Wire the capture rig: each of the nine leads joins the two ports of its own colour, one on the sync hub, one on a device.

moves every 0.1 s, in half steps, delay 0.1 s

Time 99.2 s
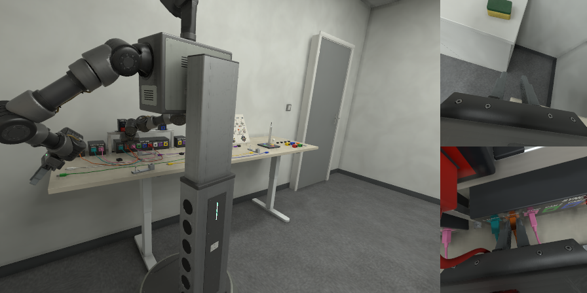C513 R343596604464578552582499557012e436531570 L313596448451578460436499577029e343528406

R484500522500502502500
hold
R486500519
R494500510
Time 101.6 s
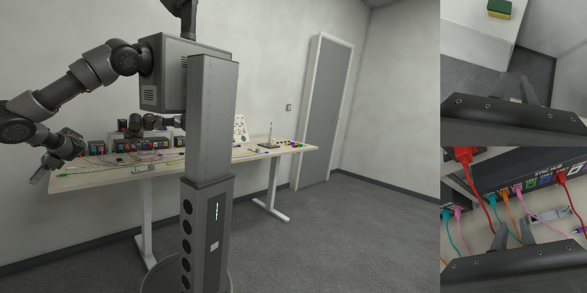C513 R361585583468579553587503549026e453543576 L313596448451578460436500577029e343528406

R590488425493524504500
R595494440491530504500
R594500461491536504503
R584508484489540505500
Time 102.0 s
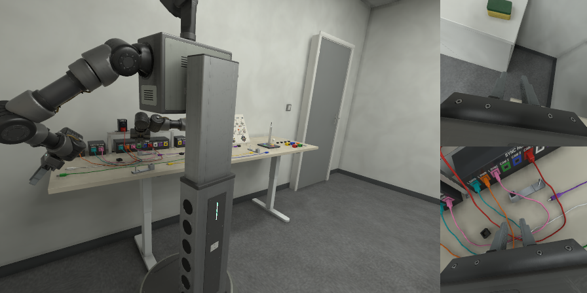C513 R380584571476581553595508531026e461547577 L313596448451578460436500577029e343528406

R576514502489540506500
R569516514490540508500
R568518520490540508500
R571522523492540508500
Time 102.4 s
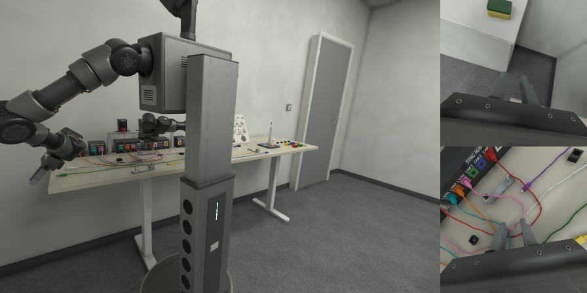C513 R394587572486584552599515503029e469549581 L313596448451578460436500577029e343528406

R575528526492540510500
R584534529494538511500
R584536529494534510500
R571532523495526507500
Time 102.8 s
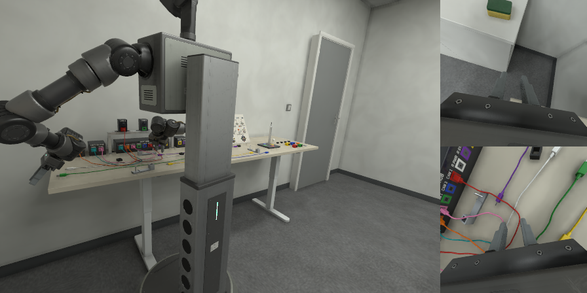C513 R410593578493586551595521476029e482550586 L313596448451578460436500577029e343528406

R549524516497518505500
hold
R504502501
hold
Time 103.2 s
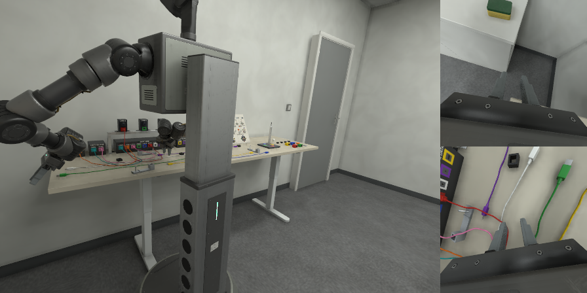C513 R416596580495586550592523468029e488551587 L313596448451578460436500577029e343528406

hold
hold
R500490500e500490500 L500490502e500492502
R500474500e500474500 L500474500e500476502
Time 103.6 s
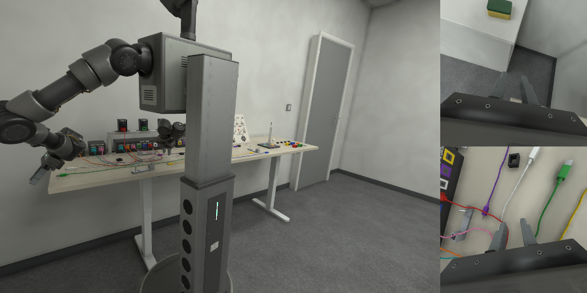C513 R417595580496586550592523468029e488550587 L313595448451578460436500577029e343528406

R500456500e500460500 L500458500e500460500
R500448500e500454502 L502448500e498450498
R502446500e498452502 L502444500e496448499
R500448500e498454502 L500448500e498450498
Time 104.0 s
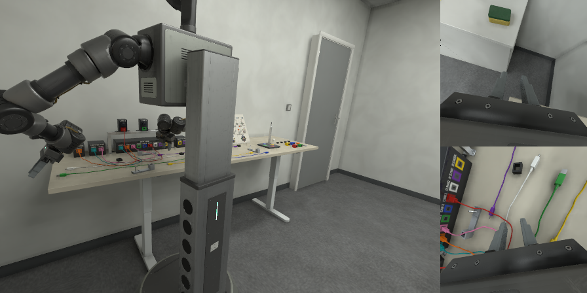C513 R416585580495586550592523469029e487541587 L313585448451578460436500577029e342518406

R500454500e500456500 L500456500e500456500
R500466500e502458498 L500466500e505466503
R500484500e503470497 Le507480505
Re502488498
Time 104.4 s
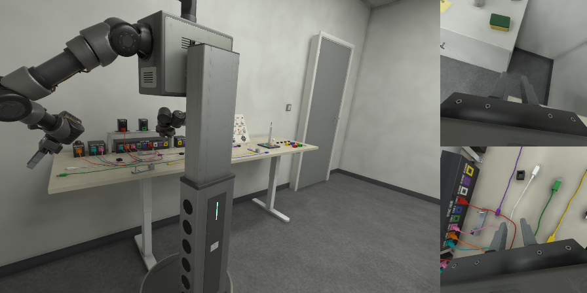C513 R416578580496586550592523469029e488533587 L313578448451578460436500577029e343511406

hold
hold
hold
hold
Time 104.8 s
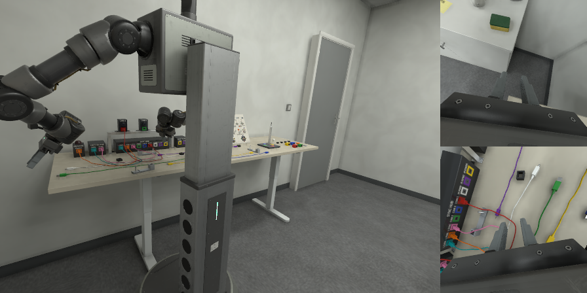C513 R416578580496586550592523469029e488533587 L313578448451578460436500577029e343511406

B500500496
B500500484
L500498500 B500500465
R503500503 L501498504 B500500448
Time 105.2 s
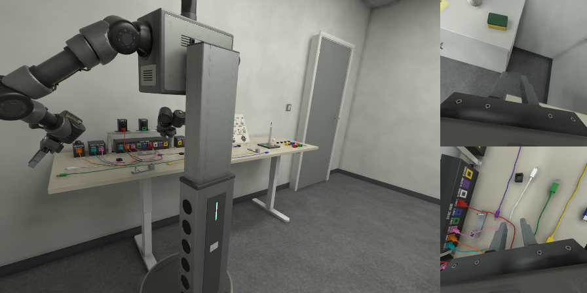C513 R421578582498586550591523464029e492533586 L312578454450578462440500580029e340511412

L501498506 B500500438
R505500503 L501498506 B500500435
B500500441
B500500451
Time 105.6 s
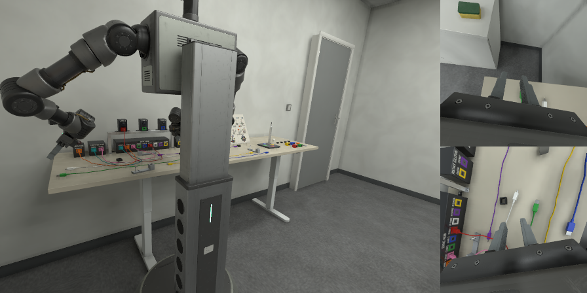C513 R441578590507586550583523449029e512533580 L311578484444578472455500589029e330511436

B500500468
L499500496 B500500487
R496500499 L499500494
hold
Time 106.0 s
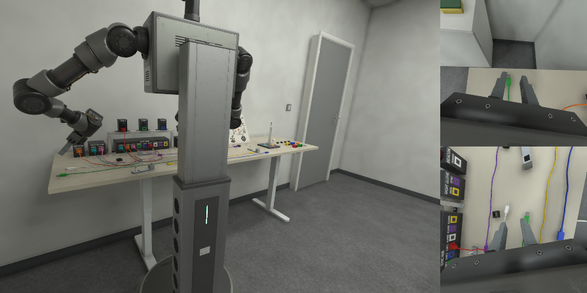C513 R448578591510586549580523444029e518533577 L311578493442578475460500592029e328511444

hold
hold
hold
R504520499501506494500 L500518500
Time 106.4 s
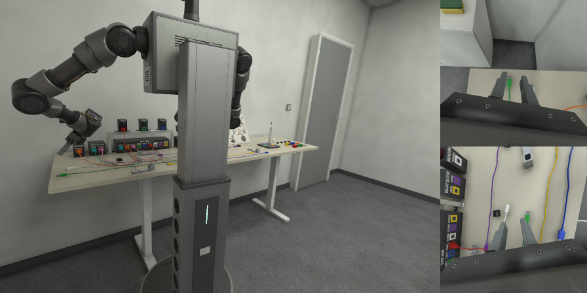C513 R447578591510586549580523444029e518533577 L311578492442578475460500592029e328511444

R506540499501510485500 L500540500e531538493
R505558497500514480500 L500562500500502500500e550556493
R505568497499516478500 L500570500e564568492
R507572496499518476500 L500572502e574572492
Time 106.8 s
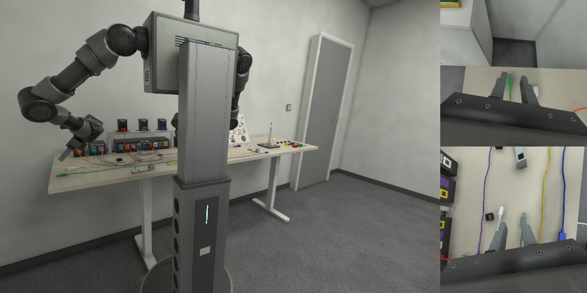C513 R448589590525584548577513437029e511535573 L311589492442578475460500592029e337521443

R510570498499518476500 L502572502e584572492
R508562498499514478500 L502566500e583564496
R506552499500510482500 L502556498500502500500e574552500
R503534497502506489500 L500536498e549532501
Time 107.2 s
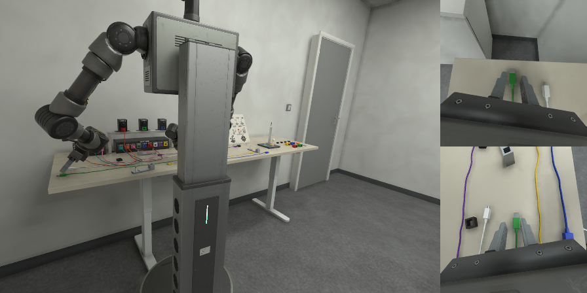C513 R450602590543579544571501429029e501538566 L311602492442578475460500592029e353534442

R502518498501502496500 L500520500
R500508500
L502502502
hold
